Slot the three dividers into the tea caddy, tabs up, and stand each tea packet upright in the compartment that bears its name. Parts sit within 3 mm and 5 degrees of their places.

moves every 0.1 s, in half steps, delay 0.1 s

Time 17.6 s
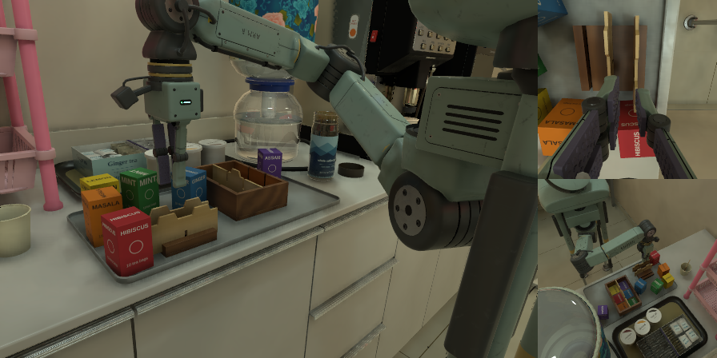C520 R462551387500600501567500426016e532510440

R497512491
R500502500
hold
hold
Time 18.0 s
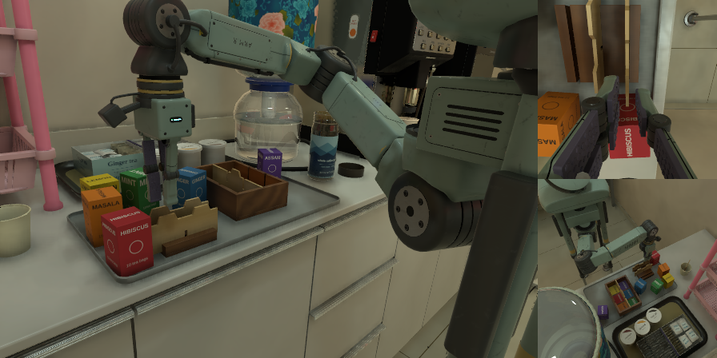C520 R461555383500600500567500426016e529511439

hold
R500514500
R500530500
R500546500
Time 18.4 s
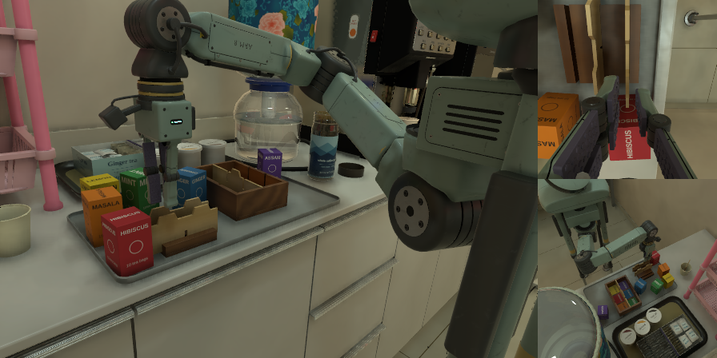C520 R461557383500600500567500426016e529511440

R500552500500498500500
R500544500
R500530500
R500516500
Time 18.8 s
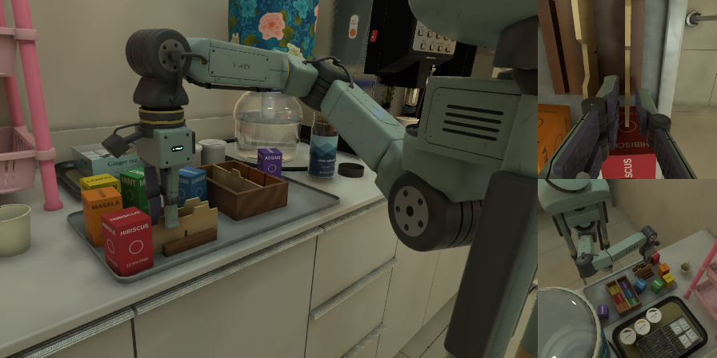C520 R461566383500600500568500426016e529515441

R500508500
R500504500
hold
hold
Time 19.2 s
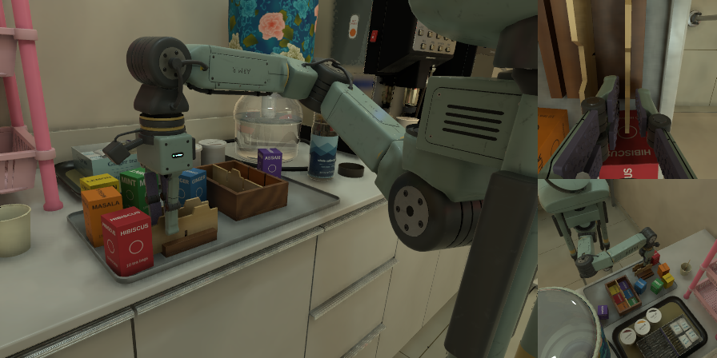C520 R461568383500600500568500426016e529516442

R500500500500500500484
hold
hold
hold
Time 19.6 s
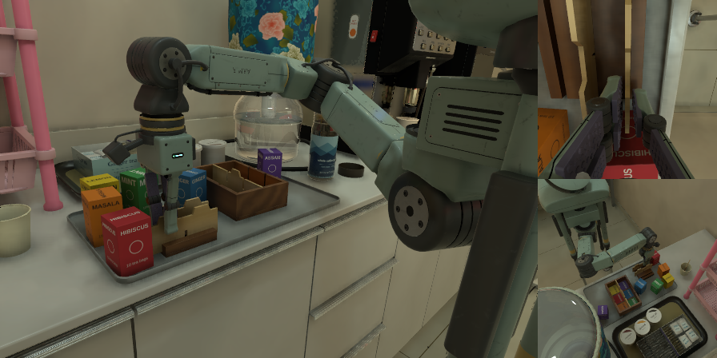C520 R461568383500600500568500426006e529516442

hold
hold
hold
hold
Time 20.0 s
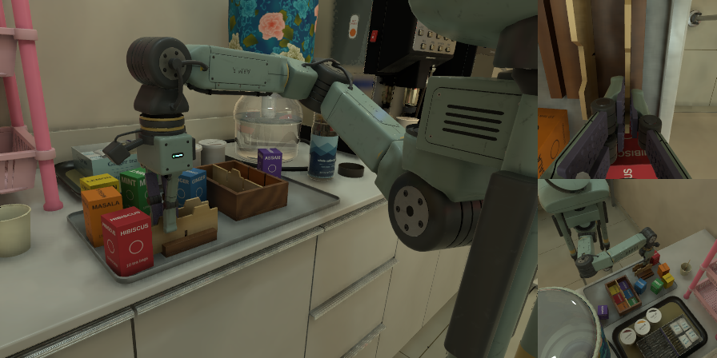C520 R461568383500600500568500426003e529516442

hold
hold
R500484500
R500462500
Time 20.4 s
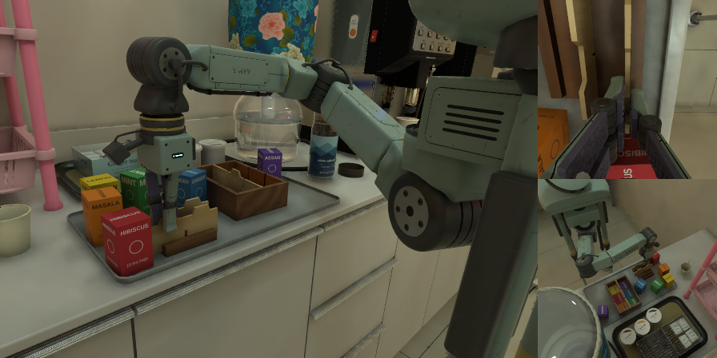C520 R461568383500600500568500426003e529516442

R503430507
R507406522
R520410550
R529432578498502499500
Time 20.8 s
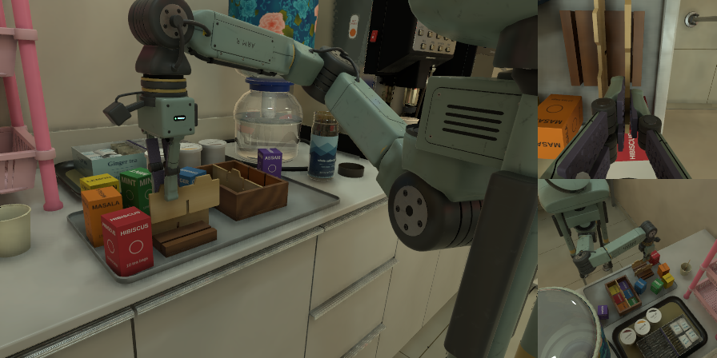C520 R462552386500600500568500426003e531511440

R537464602
R541486615500504500500
R543498619
R542500613501502498500
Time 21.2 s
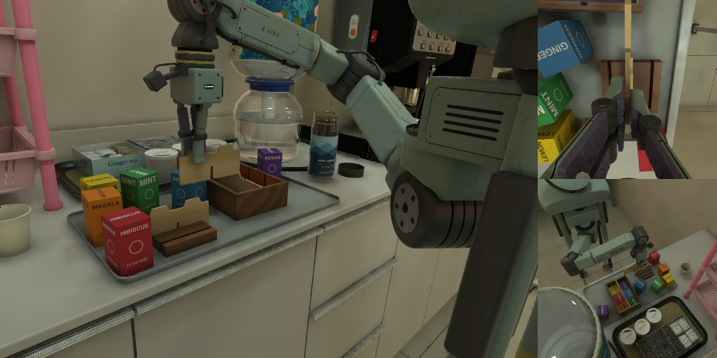C520 R470545407499600499566500425003e545512445

R540504609501502498500e569512513
R534508593e564494502
R523516562503502499500
R512522532
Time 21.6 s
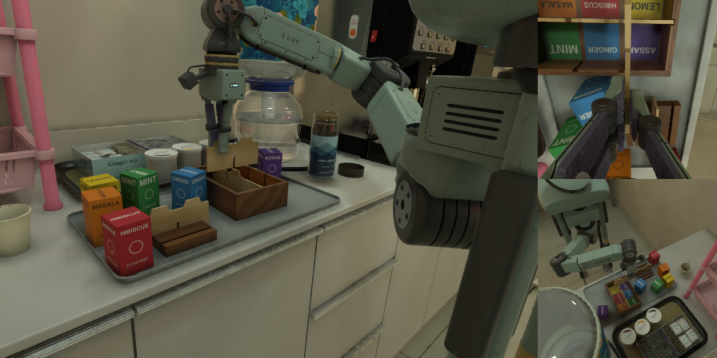C520 R478546428500600499565499424003e560515448

R504518512
R501508503
hold
hold
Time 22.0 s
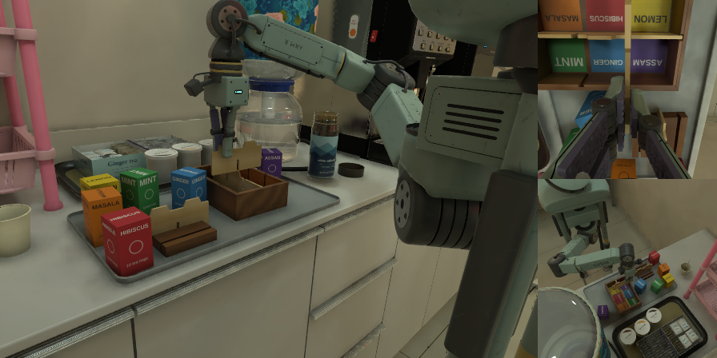C520 R479549431500600500565500424003e563516449

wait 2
R512502511
R523506520
R521518519
R512530511
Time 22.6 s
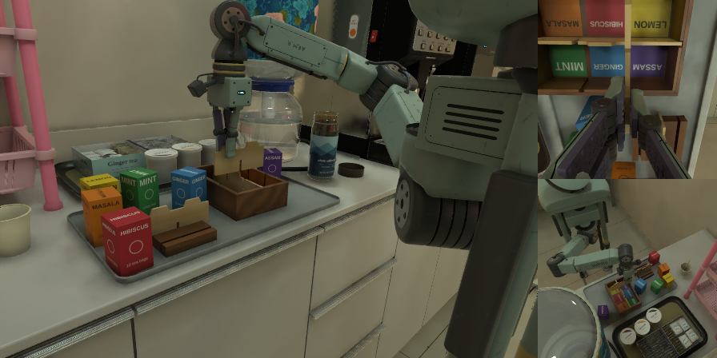C520 R481550433500600500565500424003e566517449

R505542503
R502546501
R500546500
R500546500
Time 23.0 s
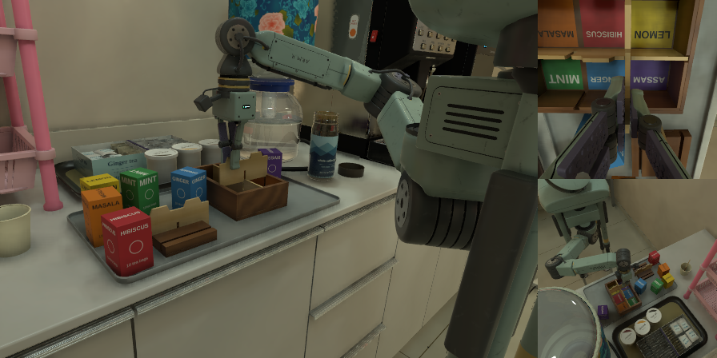C520 R483558434500600500565500424003e568521450

R500542500
R500532500
R500522500
R500514500
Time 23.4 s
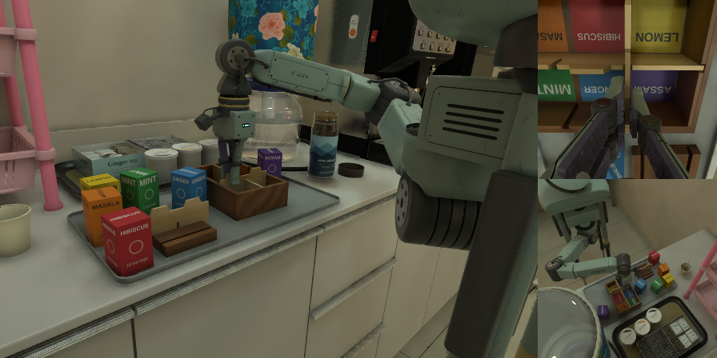C520 R483566434500600500565500424003e569525451

hold
hold
R500500500
hold
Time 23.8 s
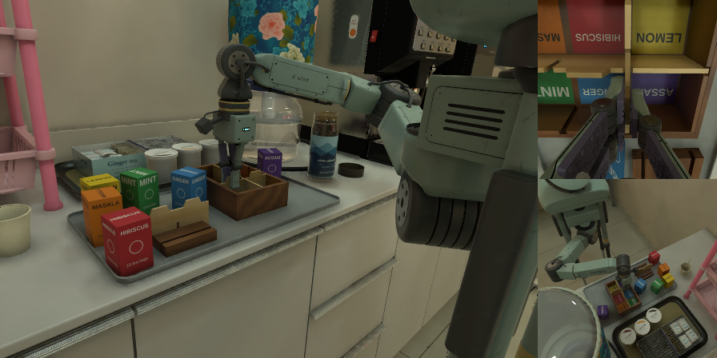C520 R483568434499600500565500424003e570526452

hold
hold
R500500500500500500510
hold
